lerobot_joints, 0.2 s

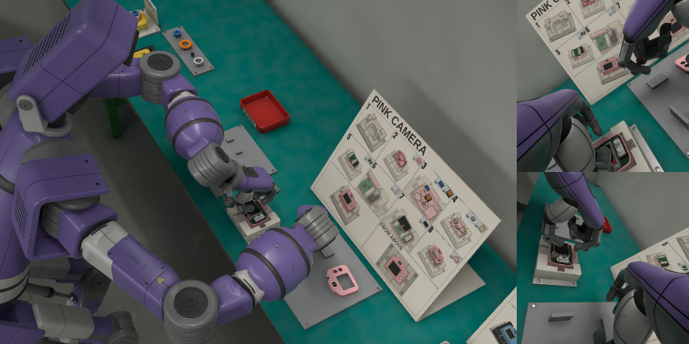R joints 104 73 -72 92 111 -62 -47, 521 -325 80, 0 1 -100, 53 85 1, 27, tips 16 18 106, 16 77 108, 6 43 74, -10 40 66. L joints 114 -10 -90 88 45 -97 98, 476 -187 69, 0 0 -100, -100 -6 0, 9, tips 18 -30 106, 18 -65 108, 6 -43 74, -10 -40 66. Torso joints 343. Base. Camera -6 -1117 1437, 30 57 -76, 89 -46 0
{"right_j1.pos": 103.5, "right_j2.pos": 73.0, "right_j3.pos": -72.2, "right_j4.pos": 91.6, "right_j5.pos": 111.0, "right_j6.pos": -62.4, "right_j7.pos": -46.8, "right_grip.pos": 29, "right_thumb_x.pos": 16.0, "right_thumb_y.pos": 17.6, "right_thumb_z.pos": 106.3, "right_index_x.pos": 16.2, "right_index_y.pos": 76.6, "right_index_z.pos": 107.7, "right_middle_x.pos": 6.2, "right_middle_y.pos": 43.4, "right_middle_z.pos": 73.8, "right_ring_x.pos": -9.8, "right_ring_y.pos": 40.0, "right_ring_z.pos": 65.9, "left_j1.pos": 114.1, "left_j2.pos": -9.8, "left_j3.pos": -90.1, "left_j4.pos": 87.8, "left_j5.pos": 45.4, "left_j6.pos": -97.4, "left_j7.pos": 98.2, "left_grip.pos": 10, "left_thumb_x.pos": 17.7, "left_thumb_y.pos": -29.6, "left_thumb_z.pos": 106.0, "left_index_x.pos": 17.5, "left_index_y.pos": -64.6, "left_index_z.pos": 107.9, "left_middle_x.pos": 6.4, "left_middle_y.pos": -43.3, "left_middle_z.pos": 74.4, "left_ring_x.pos": -10.0, "left_ring_y.pos": -40.4, "left_ring_z.pos": 65.8, "t1.pos": 343.0, "forward.pos": 0.0, "left.pos": 0.0, "turn_left.pos": 0.0}

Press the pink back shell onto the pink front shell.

{"right_j1.pos": 103.5, "right_j2.pos": 73.0, "right_j3.pos": -72.2, "right_j4.pos": 91.6, "right_j5.pos": 111.0, "right_j6.pos": -62.4, "right_j7.pos": -46.7, "right_grip.pos": 28, "right_thumb_x.pos": 15.9, "right_thumb_y.pos": 17.5, "right_thumb_z.pos": 106.2, "right_index_x.pos": 16.2, "right_index_y.pos": 76.6, "right_index_z.pos": 107.8, "right_middle_x.pos": 5.8, "right_middle_y.pos": 43.2, "right_middle_z.pos": 73.5, "right_ring_x.pos": -9.9, "right_ring_y.pos": 40.6, "right_ring_z.pos": 65.2, "left_j1.pos": 114.1, "left_j2.pos": -9.8, "left_j3.pos": -90.0, "left_j4.pos": 87.7, "left_j5.pos": 45.6, "left_j6.pos": -97.5, "left_j7.pos": 98.0, "left_grip.pos": 9, "left_thumb_x.pos": 17.7, "left_thumb_y.pos": -29.3, "left_thumb_z.pos": 106.1, "left_index_x.pos": 17.4, "left_index_y.pos": -64.6, "left_index_z.pos": 107.8, "left_middle_x.pos": 6.3, "left_middle_y.pos": -43.3, "left_middle_z.pos": 74.6, "left_ring_x.pos": -9.9, "left_ring_y.pos": -40.4, "left_ring_z.pos": 65.9, "t1.pos": 343.0, "forward.pos": -0.2, "left.pos": 0.2, "turn_left.pos": 0.0}
